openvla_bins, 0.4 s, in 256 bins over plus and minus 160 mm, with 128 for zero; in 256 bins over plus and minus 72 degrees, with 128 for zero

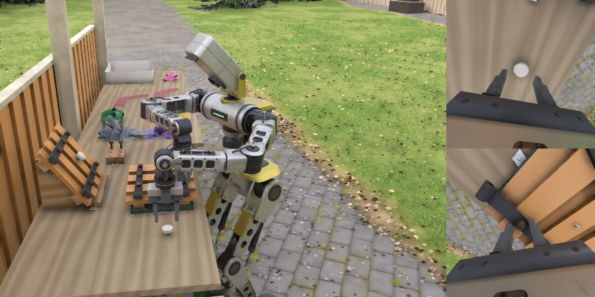R -153 116 1667, -1 94 35, -93 -14 34, 34. L -188 230 1445, -1 93 37, 99 -5 14, 55. Base. Camera 818, 1 -93 -37

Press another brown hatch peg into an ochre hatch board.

128 112 121 130 128 128 80 128 128 128 128 128 128 128 128 128 128
